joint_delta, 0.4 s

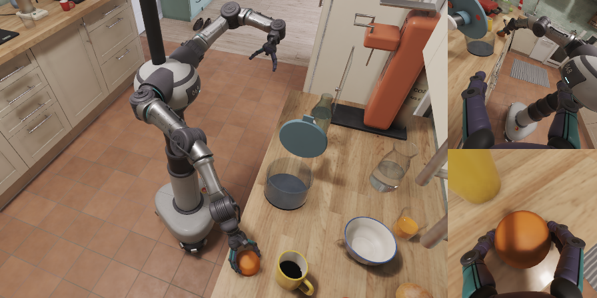R joints 96 23 -32 38 -126 21 -117, 494 -487 18, 58 -37 -73, -54 -84 0, 64, tips 0 -39 96, 8 35 97, -8 38 97. L joints 140 58 40 90 4 -74 19, 332 166 254, -6 -93 -35, -96 -4 28, 83, tips 0 50 96, 8 -49 97, -8 -49 97. Torso joints 353. Camera 551 -810 838, -25 63 -73, 93 36 -1

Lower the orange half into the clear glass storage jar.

R518496496516498502496480t500523499i500482498m500480499 L500501500500500500500500
